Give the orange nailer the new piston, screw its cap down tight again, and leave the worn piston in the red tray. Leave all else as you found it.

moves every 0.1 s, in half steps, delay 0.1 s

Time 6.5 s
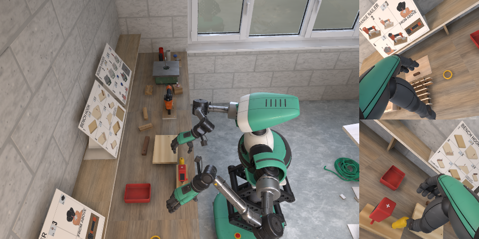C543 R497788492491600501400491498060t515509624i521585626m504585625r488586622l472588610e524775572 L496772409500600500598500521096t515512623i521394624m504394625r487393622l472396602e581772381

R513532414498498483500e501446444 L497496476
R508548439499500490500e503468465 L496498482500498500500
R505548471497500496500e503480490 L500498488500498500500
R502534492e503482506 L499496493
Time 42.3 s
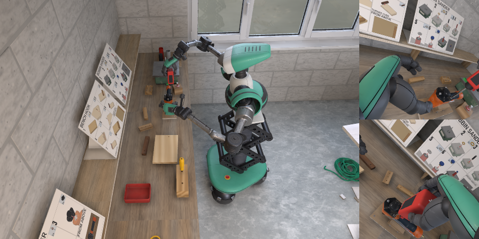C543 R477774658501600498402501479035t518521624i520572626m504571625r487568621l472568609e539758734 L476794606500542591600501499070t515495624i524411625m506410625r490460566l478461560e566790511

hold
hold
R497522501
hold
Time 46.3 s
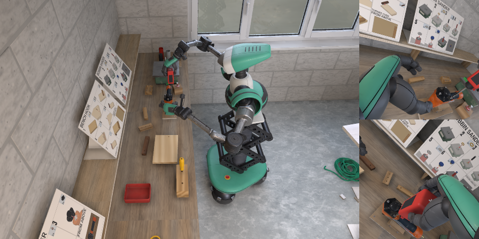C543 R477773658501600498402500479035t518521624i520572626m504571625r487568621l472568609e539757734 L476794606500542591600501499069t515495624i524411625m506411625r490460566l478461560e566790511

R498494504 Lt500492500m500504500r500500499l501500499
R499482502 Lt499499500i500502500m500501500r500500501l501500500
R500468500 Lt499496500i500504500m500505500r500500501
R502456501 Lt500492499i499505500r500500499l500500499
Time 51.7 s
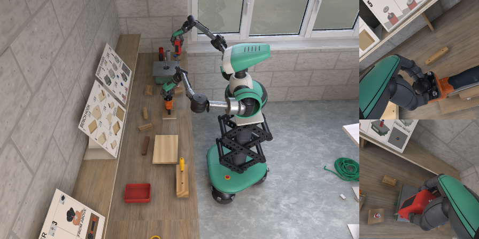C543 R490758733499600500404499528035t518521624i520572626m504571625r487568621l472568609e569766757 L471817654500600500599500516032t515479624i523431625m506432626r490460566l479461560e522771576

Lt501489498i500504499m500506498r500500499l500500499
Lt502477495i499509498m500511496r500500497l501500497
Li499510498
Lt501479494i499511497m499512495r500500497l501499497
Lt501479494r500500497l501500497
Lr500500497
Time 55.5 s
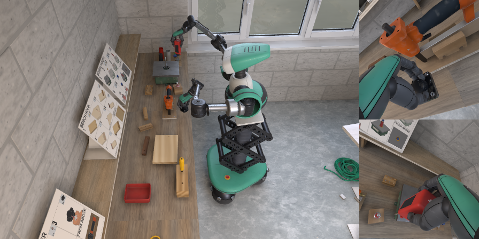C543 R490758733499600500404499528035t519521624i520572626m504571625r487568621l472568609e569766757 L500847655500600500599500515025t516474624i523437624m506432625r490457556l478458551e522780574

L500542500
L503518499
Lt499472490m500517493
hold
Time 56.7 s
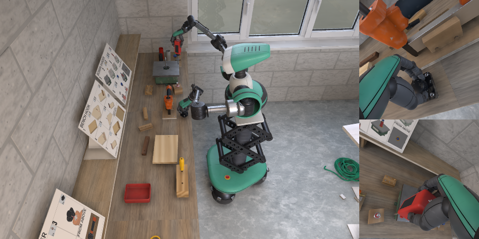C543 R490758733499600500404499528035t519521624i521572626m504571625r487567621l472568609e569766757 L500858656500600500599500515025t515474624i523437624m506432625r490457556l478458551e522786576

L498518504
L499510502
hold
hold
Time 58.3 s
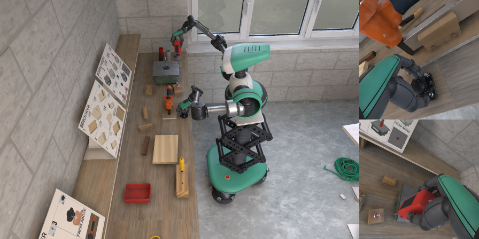C543 R490758733499600500404499528035t519521624i521572626m504571625r487567621l472568609e569766757 L499861656500600500599500515044t515483624i523425626m506423626r490459562l478460555e522789578

Rt500541484r501494498 Li500499500r500500502l500500502
Lr500500502
Lr500500502
Lr500500502l500500502
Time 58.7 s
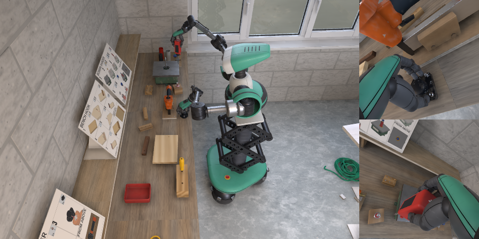C543 R490758733499600500404499528035t518521624i521572626m504571625r487567621l472568609e569766757 L499861656500600500599500515043t515482624i523424626m506424626r490459565l478461558e522789578

hold
L500488500
L500472500e498482499
L501442498e497468494
L501418498e497458489
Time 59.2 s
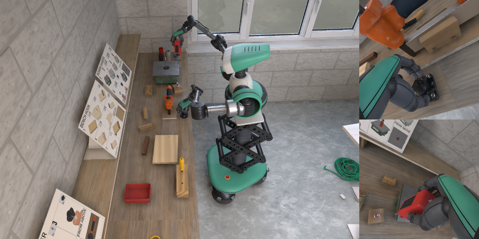C543 R490758733499600500404499528035t518521624i521572626m504571625r487567621l472568609e569766757 L499858657500600500599500515043t515482624i523424626m506424626r490459566l478461559e522787577

L501398498e499452490
L501390498e500448487
L503386499e502448492
L503386499e504450493
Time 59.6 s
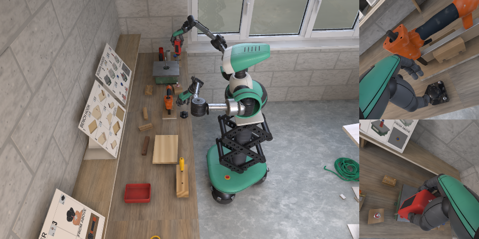C543 R490758733499600500404499528035t518521624i521572626m504571625r487567621l472568609e569766757 L500835656500600500599500515043t515482624i523424626m506424626r490459566l478461559e522775575

L500386500e505450498
L496386498e507450499
L481392497e508452498
L458402493
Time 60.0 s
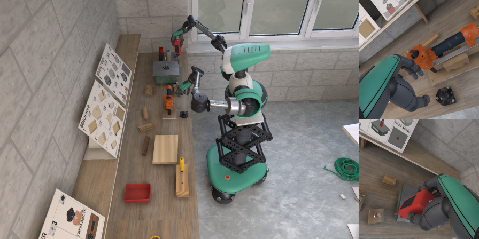C543 R490758733499600500404499528035t518521624i521572626m504571625r487567621l472568609e569766757 L499815656500600500599500515043t515482624i523424626m506424626r490459566l478461559e523768574

L429432493
L407462491
L399490488500498500500
L405504490
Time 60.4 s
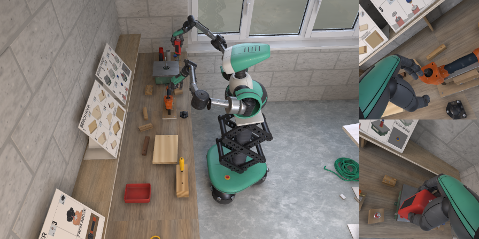C543 R490758733499600500404499528035t518521624i521572626m504571625r487567621l472568609e569766757 L484803655501600500599499515043t515482624i523424626m506424626r490459566l478461559e524763574

L430510491e499508506
L457508495e500502504
L480504498
hold
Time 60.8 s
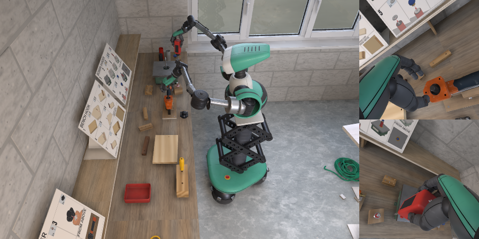C543 R490758733499600500404499528035t518521624i521572626m504571625r487567621l472568609e569766757 L471804653501600500599499516043t515482624i523424626m506424626r490459566l478461559e523764576

hold
hold
Rt502541484r501494498 L503508499t500495500i500506500m500506500
L503520499
L502536501t500495500i500506500m500506500
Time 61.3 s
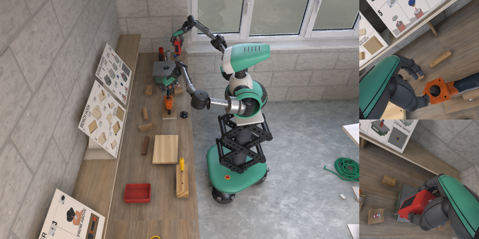C543 R490758733499600500404499528035t518521624i521572626m504571625r487567621l472568609e569766757 L471805654500600500599500516041t515481624i523425626m506425626r490459566l478461559e523764576

L502546501501502503500t500499500i500502500m500501500
L502548501t501493499i500505499m500504499r500500499l501500499
L500542500t500499500i500501500m500501500r500501500l501500500
L500532500t500496499i500502499m500503499r500500499
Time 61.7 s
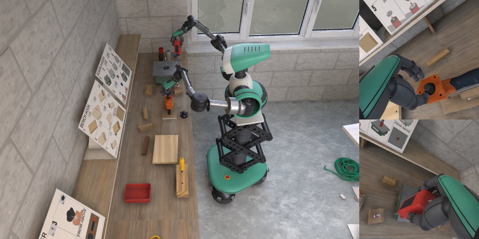C543 R490758733499600500404499528035t518521624i521572626m504571625r487567621l472568609e569766757 L471813654499600500599501515030t515476624i523432625m506430625r490459566l478461559e522769575

L501524498t500501500i500498500m500499500r500500501
L501514498
Lt500502501
hold
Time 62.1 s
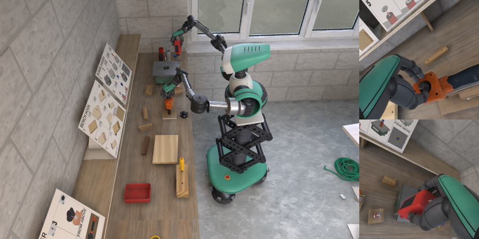C543 R490758733499600500404499528035t518521624i521572626m504571625r487567621l472568609e569766757 L471819654499600500599501515027t515474624i523432625m506432625r490460566l479461559e522771575

hold
Lt500495500i500504500m500505500r500500499
Lt500494500
Lt500494500i500504500m500505500
Lt500495500i500504500m500505500
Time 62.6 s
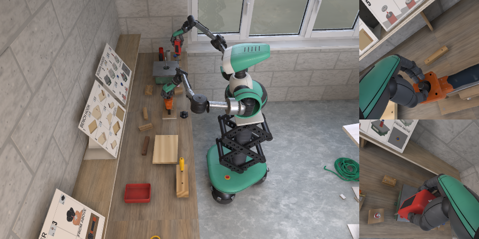C543 R490758733499600500404499528035t518521624i521572626m504571625r487567621l472568609e569766757 L471819654499600500599501515019t515470625i523435625m506436625r490460566l479461559e522771575

Lt500495500i500504500m500505500
Lt500495500i500504500m500505500
Lt500500499i500504500m500505500
Li500504500m500505500
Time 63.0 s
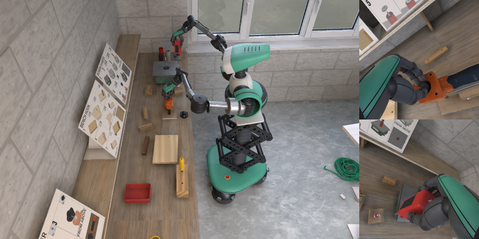C543 R490758733499600500404499528035t518521624i521572626m504571625r487567621l472568609e569766757 L471819654499600500599501515011t515467625i523439625m506441625r490460566l479461559e522771575

Lt500501500i500505500m501500500
Li500505500m500499500
L502498501t500499500i500501500m500501500
Lt500493498i499502499m500505499r500500499l500500499
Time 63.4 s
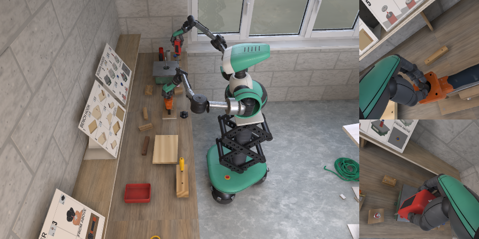C543 R490758733499600500404499528035t518521624i521572626m504571625r487567621l472568609e569766757 L471819654499600500599501515011t515469625i524443626m506442626r490460566l479461559e522771575

Lt501490497i499502498m500506498r500500497l500500497
Lt501492498m500504498
Lt501492498i499504499r500500497l501500497
Lt501491497i499504499m499505498r500500497
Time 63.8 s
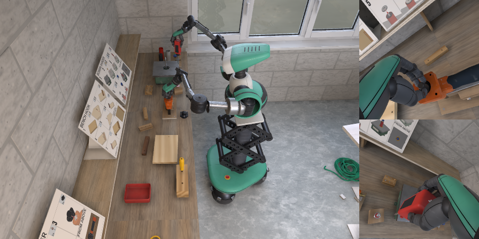C543 R490758733499600500404499528035t518521624i521572626m504571625r487567621l472568609e569766757 L471819654499600500599501515009t515467624i523443625m507444625r490460563l479461556e522771575

Ll500499498
Lr500500497l500500498
Ll500500498
L501498498t500490497i500505498r500499497l500499498
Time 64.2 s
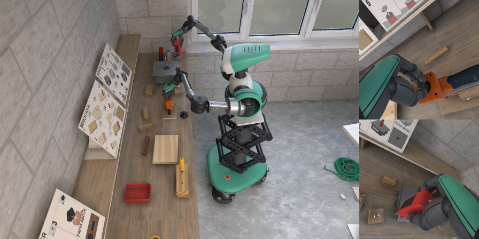C543 R490758733499600500404499528035t518521624i521572626m504571625r487567621l472568609e569766757 L471819654499600500599501515008t515467624i523443625m506444625r490460560l479460554e522771575

L501488498l500499498
L501478498m500505497r500499498e502484501
L501464498i499504499r499499498l500499499e503478504
L503454499t501489497l500499499e504476502
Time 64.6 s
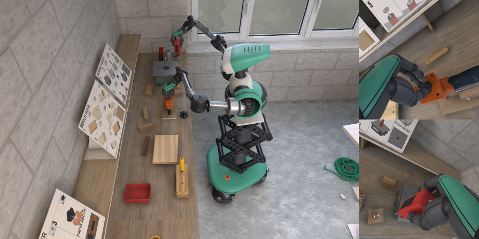C543 R490758733499600500404499528035t518521624i521572626m504571625r487567621l472568609e569766757 L471815654499600500599501515008t515467624i524444625m506444625r490459557l479459552e522769575

L503434499r499499499e505470503
L503418499m500506498r500498499
L501404498m500506497
L500408488i498505498m500507497
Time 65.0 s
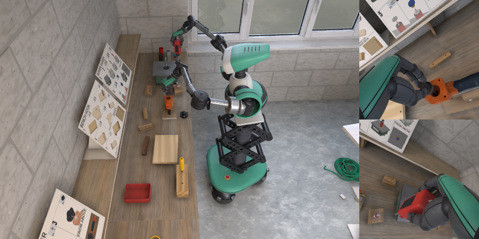C543 R490758733499600500404499528035t518521624i521572626m504571625r487567621l472568609e569766757 L471800654499600500599501515007t515466624i524444625m506444625r490457556l478458551e524762576

L493428458504496500500
L483450422508490502500t500488496e510482435
L477472396511486506500i499506498
L474482385512486507500
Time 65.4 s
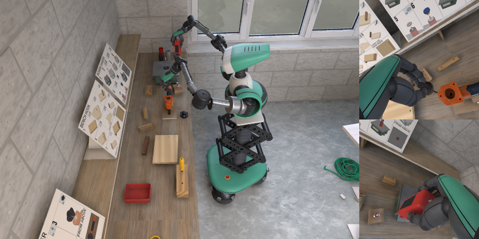C543 R490758733499600500404499528035t518521624i521572626m504571625r487567621l472568609e569766757 L469789644498600504598501519008t515467624i523444625m506444625r490457556l478458551e525759570

L475490384512488507500
L474490385511488506500
L475490386511486506500e533512413
L475490386511486504500e537512420
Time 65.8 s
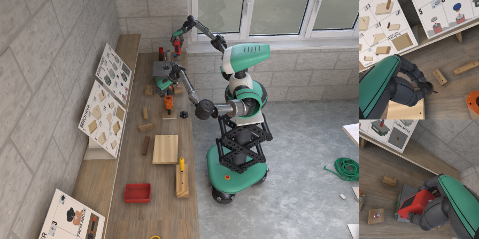C543 R490758733499600500404499528035t518521624i521572626m504571625r487567621l472568609e569766757 L463787622493599512596504528007t515466624i524444625m506444625r490457556l478458551e529762551

L476490385511486504500e538516425
Rt502541484i499477493m500487495r501494498e503496499 L475492384511486506500e542516432
L474490385512486507500
L475488386512486507500
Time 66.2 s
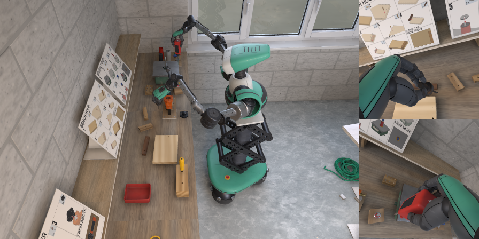C543 R490758733499600500404499528035t519521624i521572626m504571625r487567621l472568609e569766757 L458786599488597519593505537007t515466624i524444625m506444625r490457556l478458551e537765536

L478492386511486506500
L476492385511486506500
L474490385512486507500e540510460
L475492386512486507500
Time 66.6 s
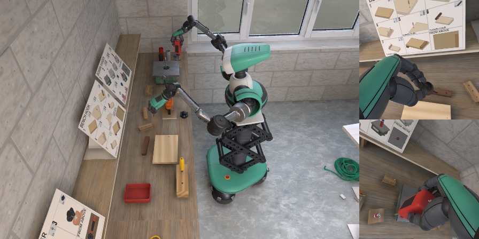C543 R490758733499600500404499528035t519521624i521572626m504571625r487567621l472568609e570765757 L453784577482595525588505546007t515466624i524444625m506444625r490457556l478458551e545769525

L478490386512486507500
L476490385511486506500
L475490386511486506500
L475490386512486507500
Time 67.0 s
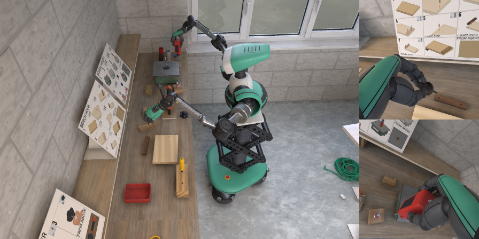C543 R490758733499600500404499528035t519521624i521572626m504571625r487567621l472568609e570766757 L446782551475591532583504556007t515466624i524444625m506444625r490457556l478458551e553771518

L477492387512486507500e518502487
L476490385511486508500e514498492
L477490387511486508500
L476490389512486507500
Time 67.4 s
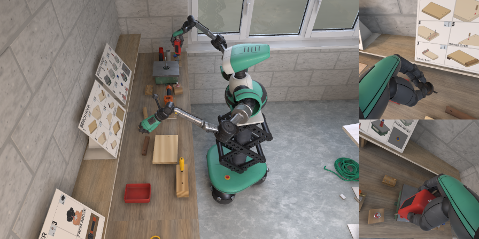C543 R490757733499600500404499528035t519521624i521572626m504571625r487567621l472568609e570765757 L441780529467587537577502563007t515466624i524444625m506444625r490457556l478458551e555772517

L479496395511488506500
L480494407509490505500
L484496432506490506500
L489496458
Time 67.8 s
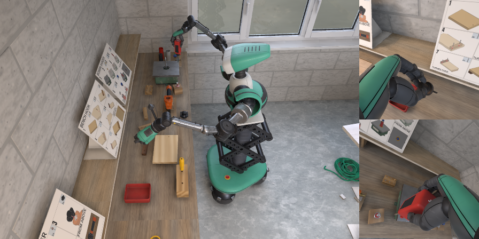C543 R490758733499600500404499528035t519521624i521572626m504571625r487567621l472568609e570765757 L437779511463584540573500568007t515466624i524444625m506444625r490457556l478458551e553772518

L495496479501496503500
L499496493
hold
hold
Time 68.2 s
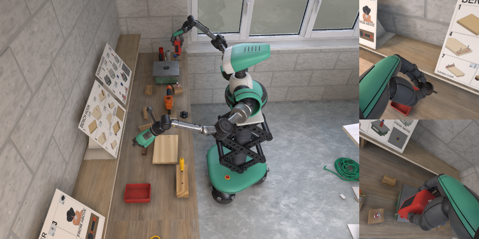C543 R490758733499600500404499528035t519521624i521572626m504571625r487567621l472568609e570765757 L436778508460583540571500570007t515466624i524444625m506444625r490457556l478458551e551771520

hold
B500503500
B500513500
Rt500541484 B500527500
B500540500
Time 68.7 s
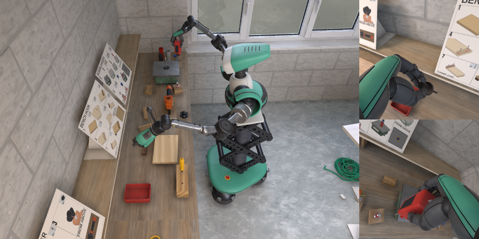C543 R490758732499600499404499528035t519521624i521572626m504571625r487567621l472568609e570765755 L436778507460583539571501570007t515466624i524444625m506444625r490457556l478458551e551771518

B500549500
B500554500
B501554500
B501549500
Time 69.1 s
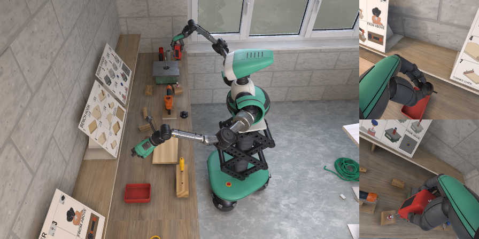C543 R491758712499600500404499528035t519521624i521572626m504571625r487567621l472568609e571765737 L436778487460583540571500570007t515466624i524444625m506444625r490457556l478458551e552771500

B500540500
B500528500
hold
hold
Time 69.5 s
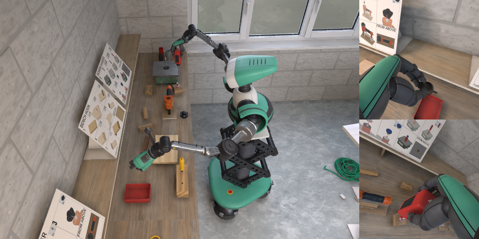C543 R491757694499600500404499528035t519521624i521572626m504571625r487567621l472568609e571765719 L437779469460582540571500570007t515466624i524444625m506444625r490457556l478458551e552771482

hold
hold
hold
hold
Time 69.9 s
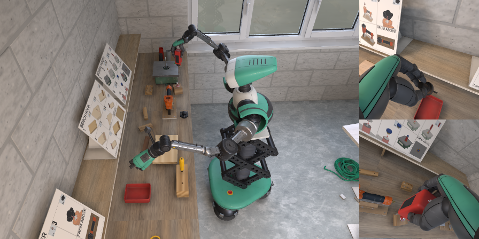C543 R491758697499600500404499528035t518521624i521572626m504571625r487567621l472568609e571765720 L436778472460583540571501570007t515466624i524444625m506444625r490457556l478458551e552771482

hold
hold
hold
L502510501
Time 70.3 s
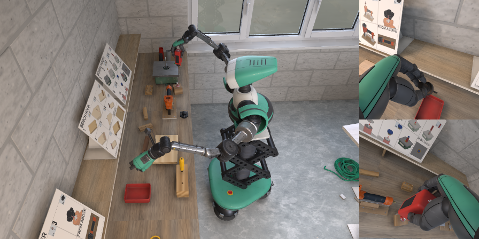C543 R491758696499600500404499528035t518521624i521572626m504571625r487567621l472568609e571765720 L437778471460583540571501570007t515466624i524444625m506444625r490457556l478458551e552771482

L501528498
L499558497
L497580501
L498600504
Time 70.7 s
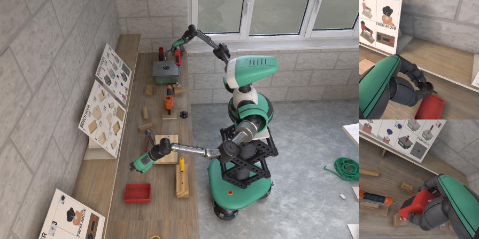C543 R491758696499600500404499528035t518521624i521572626m504571625r487567621l472568609e571765720 L436786471460583540571500570007t515466624i524444625m506444625r490457556l478458551e554776480

L498608504
L499612502
L499612502e511530492
L498606504e506526497
